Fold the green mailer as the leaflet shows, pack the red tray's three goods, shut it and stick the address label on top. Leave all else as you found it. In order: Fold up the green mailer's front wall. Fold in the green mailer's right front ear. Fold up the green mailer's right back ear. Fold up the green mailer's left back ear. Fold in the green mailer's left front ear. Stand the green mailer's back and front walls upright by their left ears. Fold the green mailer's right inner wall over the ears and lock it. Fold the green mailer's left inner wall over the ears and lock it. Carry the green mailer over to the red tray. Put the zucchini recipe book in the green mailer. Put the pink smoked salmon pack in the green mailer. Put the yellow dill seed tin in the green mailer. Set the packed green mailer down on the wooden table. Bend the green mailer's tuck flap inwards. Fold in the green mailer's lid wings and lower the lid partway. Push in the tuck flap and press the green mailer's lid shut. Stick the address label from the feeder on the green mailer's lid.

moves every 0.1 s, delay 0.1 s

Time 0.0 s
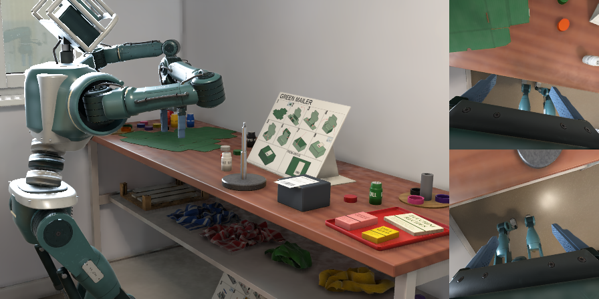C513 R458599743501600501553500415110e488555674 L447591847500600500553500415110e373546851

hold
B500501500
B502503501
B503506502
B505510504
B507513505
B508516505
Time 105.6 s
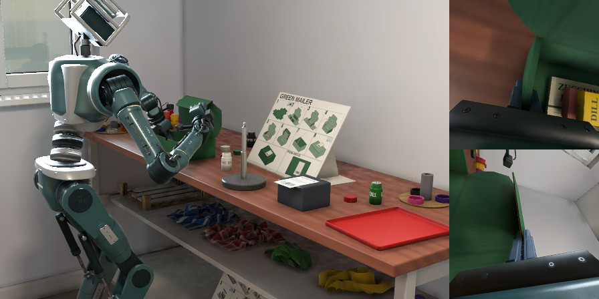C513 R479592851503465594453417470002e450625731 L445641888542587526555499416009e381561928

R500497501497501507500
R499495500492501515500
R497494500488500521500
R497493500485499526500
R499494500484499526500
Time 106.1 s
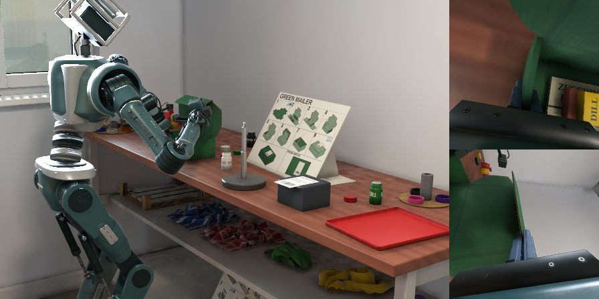C513 R478589851511480597474405484002e458616725 L444641888543587526555498417009e381561928

R500494500485499525500e531439492
R501495500486499524500e521451498 L501504501502501499521
R501495501486499522500e516458501 L504500503502501498500
R501494502487499522500 L506495505502500497500
R501494502487500522500 L503483504501500500500
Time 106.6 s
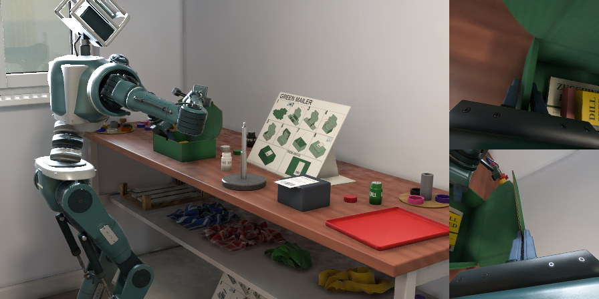C513 R478586851512515598519403513002e474584721 L445640888543586528555500417027e382561927

R503495501486501523500 L495467498497500506500
R502496501489500518500 L487458494493500511500e485468502
R500498500495500509500 L483456493491500514500
L484463500491506512500
R500501500 L487475513491516507500
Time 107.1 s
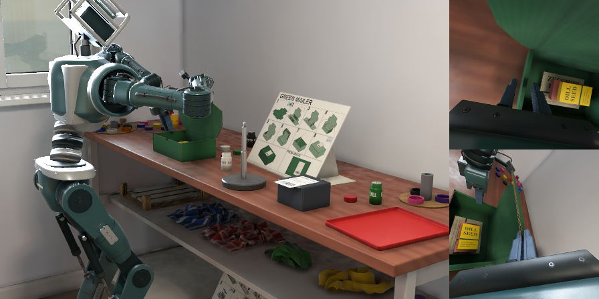C513 R479583851505535594545416529002e478571725 L440621887529594518554500416030e376549928

R500501501500500501500 L489484522491523502500
L490486525491526501500
L492486526492527500515
L494486526493527499500
L500487526494528495500
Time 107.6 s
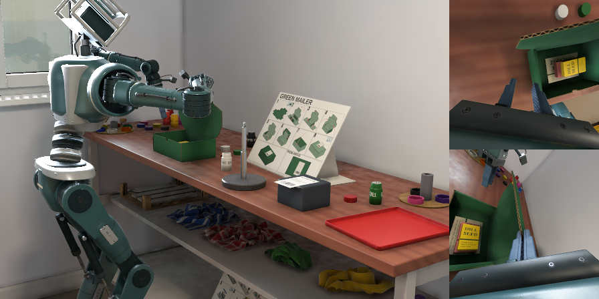C513 R479583851505535594545416529002e478571725 L434612899527596490513486402038e353552934

L509487527494528490500e484508502
L514489527495527486500
L516489527496528485500
L517489525496528485521
L520489522495528485500
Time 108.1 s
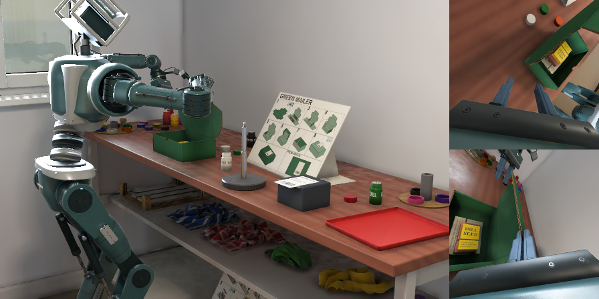C513 R479583851504535594545416529002e478571725 L440605914535587464458480411046e345558935

L525490517495527485500
L530491511496526485500
L531492506496525485500e541507494
L530493503496524486500e544506490
L527494493497523487500e544508488
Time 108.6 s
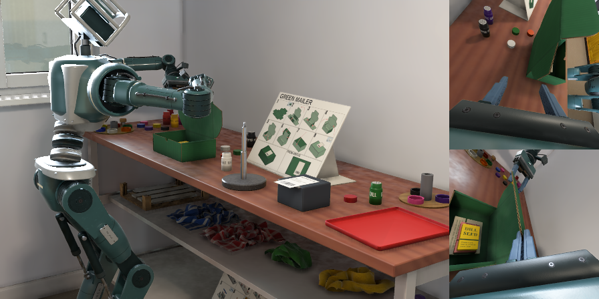C513 R479583851504535594545416529002e478571725 L454599921533572439417491445066e362563934

L524497477497521488500e535506487
L517499475497515491500
L507500487499507496500
L501500497
hold
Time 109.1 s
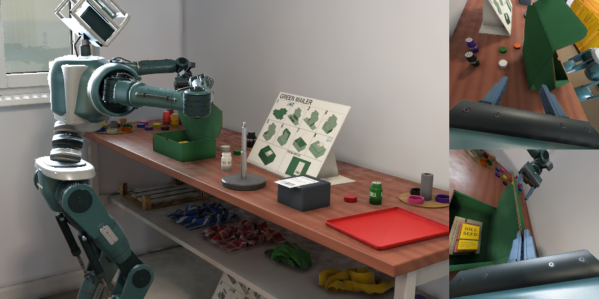C513 R479583851505535594545416529002e478571725 L463598913524565428405503470066e378566929

hold
L493500493501498498500
L485500485501497497500
L482500484
L485501485
L489501484500500500500
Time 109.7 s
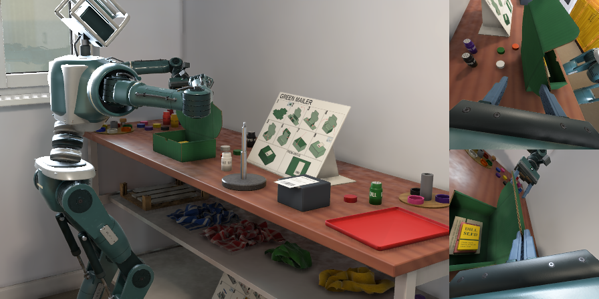C513 R479583851504535594545416529002e478571725 L458598908529565430406506467066e369566933

L491501482
L494501480
L496501479500500500494e496498501
L497502478e497498501
L497502478499501501486e498499500
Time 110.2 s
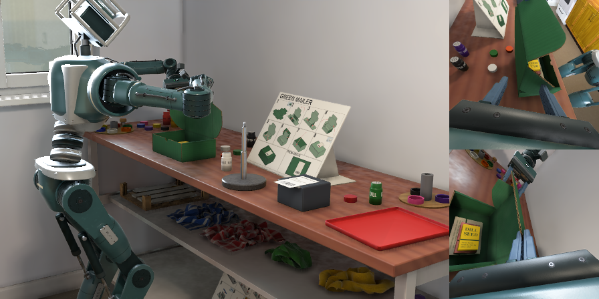C513 R479583851503535594545416530002e478571725 L454598898529566430406507467066e363567934

L502501480e503500499
L508500483500500500484e507498498
L509500487500498500500
L507500490499496500478
L507500494499495499500
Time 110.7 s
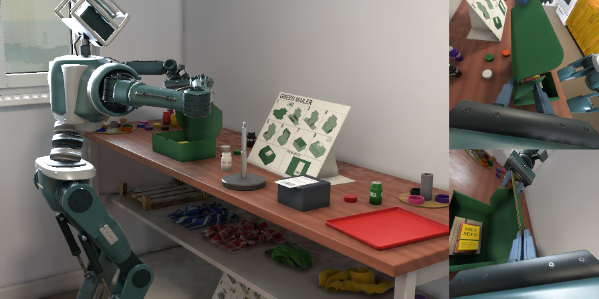C513 R479583851503535594545416530002e477571724 L455599889529566431406506466037e365566934

L507500496499494500481
L507500498499493500500
L505500499499493500493
L504500500500494500495
R501501501500502500523 L503500500500496500500
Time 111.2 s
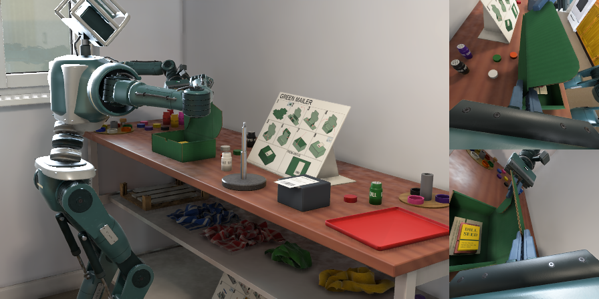C513 R479583851503535594545416530002e477571724 L459599888539565434412506454007e363566934

R501501501501500499500 L502500500500498499500
R500499497502498498535 L501500501500499499500
R499493482
R501489470500499500540
R513493477494498506534e490498485
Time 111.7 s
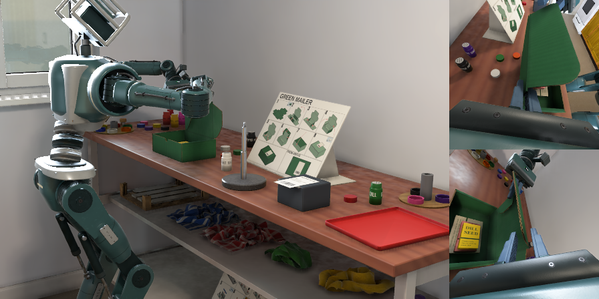C513 R479583848503534594543415529032e475570721 L460599888542565436414506450006e363565934

R525499491488496513500e505503506
R533503500484494519500e517502525
R537504504482493522500e524499540
R538504505481493522500e525497548 L500500500
R538504505481493521500e523493553
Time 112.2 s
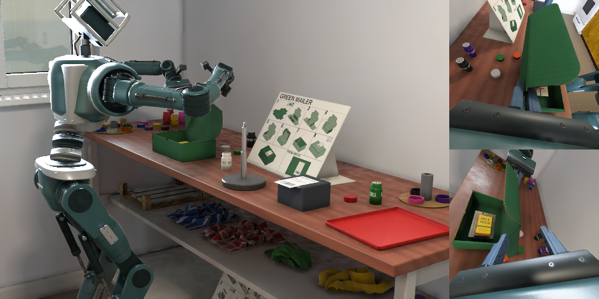C513 R493582842484553583559438551066e479570727 L460599889542565436414507450006e363565934

R533509505482494520500
R526517505483494518500
R515527506485495516500
R505536508486496514500
R500531506491498509500
